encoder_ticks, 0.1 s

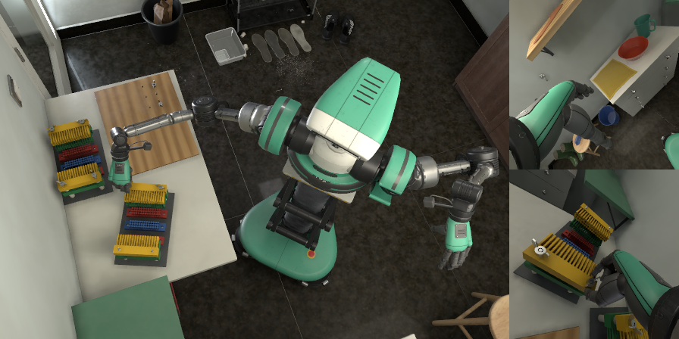R joints -9 62 33 64 90 -77 -64, 355 -652 144, 0 1 -100, 92 40 0, 17, tips 15 24 124, 15 70 126, 7 43 74, -10 40 66, -21 39 60. L joints 93 129 -34 140 109 -98 44, 197 401 482, 1 0 -100, -87 -50 -1, 96, tips 15 12 123, 21 -106 124, 4 -106 125, -13 -107 122, -28 -104 102. Torso joints 334. Base. Camera 783 -35 1766, -40 -12 -91, -43 90 7
1950,2752,2423,2775,3068,1169,1316,17,15,24,124,15,70,126,7,43,74,-10,40,66,-21,39,60,3103,3520,1661,3636,3284,938,2551,96,15,12,123,21,-106,124,4,-106,125,-13,-107,122,-28,-104,102,334,0,0,2048

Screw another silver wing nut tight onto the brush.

1950,2751,2422,2775,3067,1169,1315,0,19,59,111,21,35,111,7,43,71,-10,40,63,-21,39,58,3103,3520,1661,3636,3284,938,2551,96,15,12,123,21,-106,124,4,-106,125,-13,-107,122,-28,-104,102,334,0,0,2048
